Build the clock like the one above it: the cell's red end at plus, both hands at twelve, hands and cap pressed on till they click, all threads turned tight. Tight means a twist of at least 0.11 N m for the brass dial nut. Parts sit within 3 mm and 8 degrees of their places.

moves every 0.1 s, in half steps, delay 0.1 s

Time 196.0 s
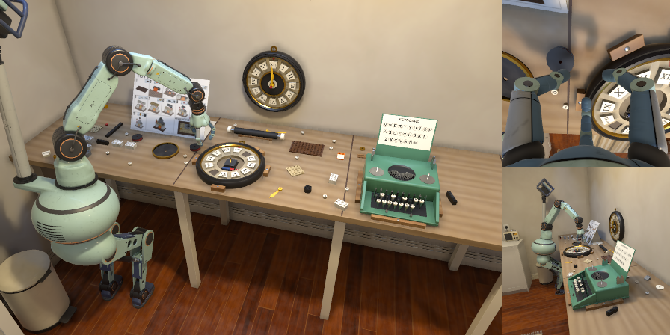C537 R431750644503600505579501438056t500464646i531518646m469518646e366636611

R381494540500488500500
R381494543499490501500
R383494544500490503500
R383494544501490501500
R384494546500490500500
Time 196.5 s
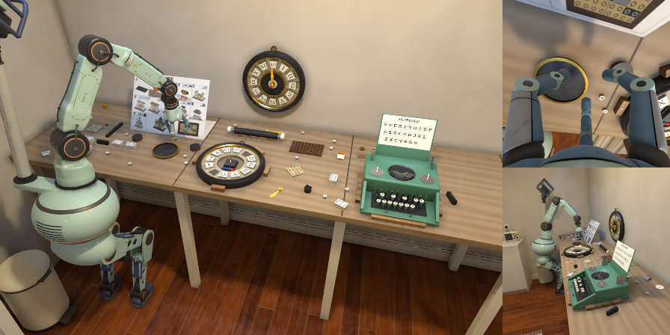C537 R402748654503600505584500446056t500464646i531518646m469518646e351628612

R384492549499488501500
R386492550500488503500
R387494551501490501500
R385494554500490500500
R386494556499490501500
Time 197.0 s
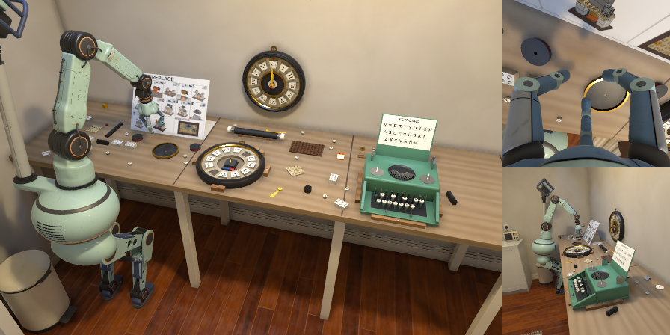C537 R368746668504600504590499455056t500464646i531518646m469518646e335623612

R386494558500488503500
R389492561501488501500
R392492561501490501500
R392494561499490501500
R392496564499488501500
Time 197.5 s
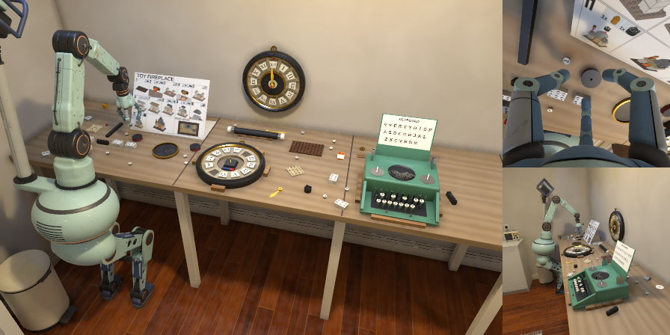C537 R341744682503600504593498464056t500464646i531518646m469518646e328623615

R394498565501488501500
R392502567501490501500
R395508566500490500500
R395514569499490501500
R398518569501490501500
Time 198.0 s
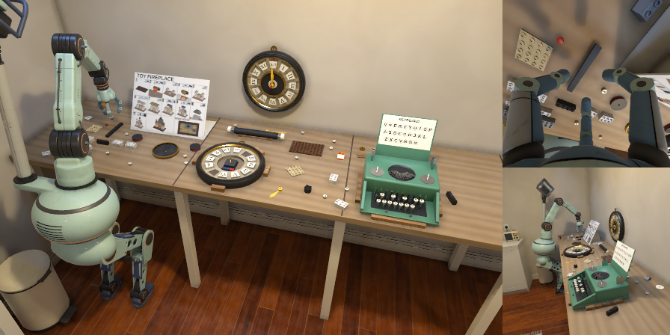C537 R312745700504600504596497474056t500464646i531518646m469518646e320630627

R398518569501488501500
R397518571501488501500
R400518571501490501500
R402518568500490500500
R415518560500490500500
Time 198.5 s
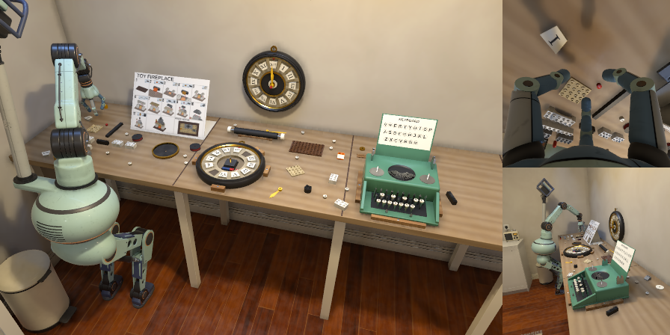C537 R282750721504600503599497485056t500464646i531518646m469518646e304648645

R430518550501492501500
R457514531
R478510515501498501500
R492506506
R499506501
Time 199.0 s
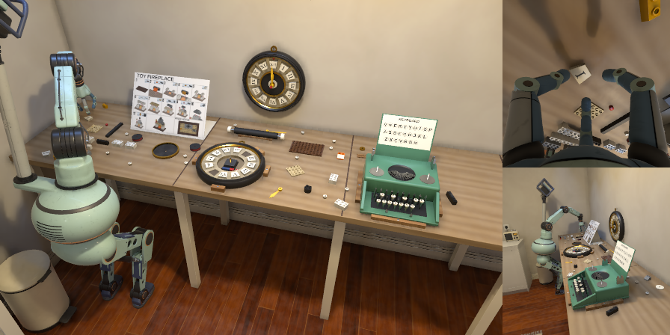C537 R271754728503600504599497489056t500464646i531518646m469518646e298658650

hold
hold
hold
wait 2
R501508501t500501500i498499500m502499500
R501518501t500505499i493496498m507496498
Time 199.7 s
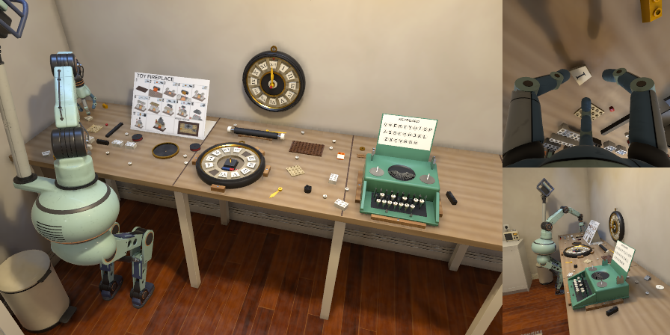C537 R271755728503600504599498488056t500464646i531518646m469518646e297659651

R502530504t500501500i498499500m502499500
R500536506501502499500t500505499i494497499m506497499
R502536504t500499501i502501501m498501501
R500528503i502501501
R500520500t500498501
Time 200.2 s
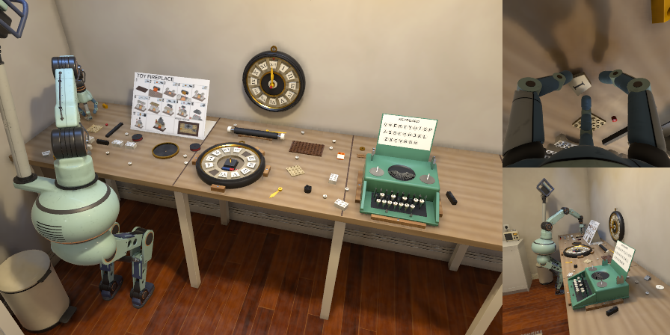C537 R271762729504600505599497488047t500467646i527515646m473515646e297662653

R500512500
hold
hold
Rt500506500i495497500m505497500
Rt500512500i490494500m510494500
Rt500512500i489494500m510494500
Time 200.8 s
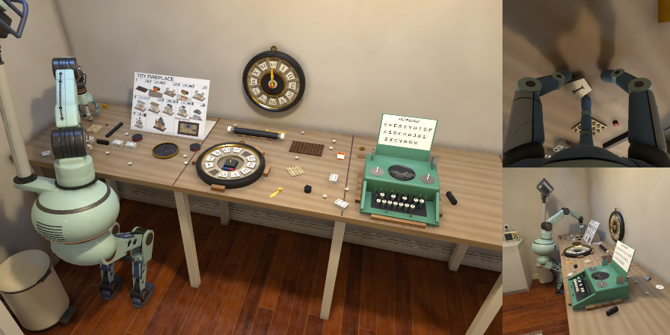C537 R271765729504600505599497488046t500469647i527516647m473516646e297664653

Rt500512500i489494500m510494500
Rt500502499i499499499m503497499
Rt500504497i497498497m506493496
Rm506492495
Rt500510497i494497498m509491496
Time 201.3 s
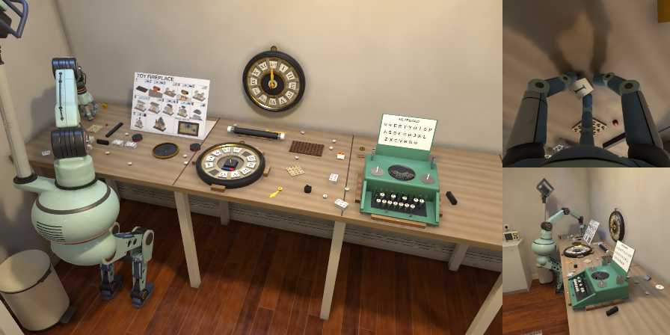C537 R271764729503600505599497488032t500474648i518510646m478515648e297664653

hold
hold
Rm507490496
hold
R500490500
